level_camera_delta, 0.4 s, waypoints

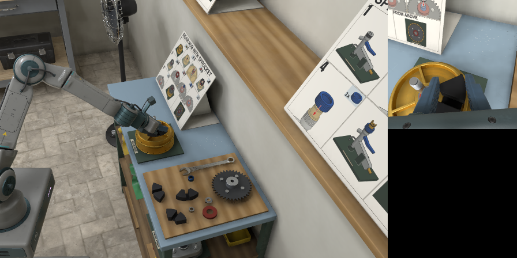R -87 1105 1269, 54 66 52, 70 -1 -72, 36. Base. Camera 2067, 3 66 75, 100 -4 0

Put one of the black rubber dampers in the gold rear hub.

R500506500500500500490 B500500500
